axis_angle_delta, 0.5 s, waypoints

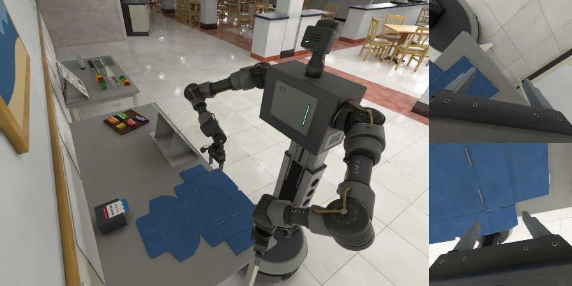R 333 -258 844, 11 5 -99, 0 -100 -5, 90. L 446 254 860, -1 3 -100, 79 62 1, 102. Base. Camera 866 530 1764, -44 -66 -62, -84 54 3

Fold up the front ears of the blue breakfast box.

right position: 0.0 0.0 0.0
left position: -3.7 -5.6 -0.5; rotation: 0.04 -0.01 -1.00 41.4; gripper: 9.8
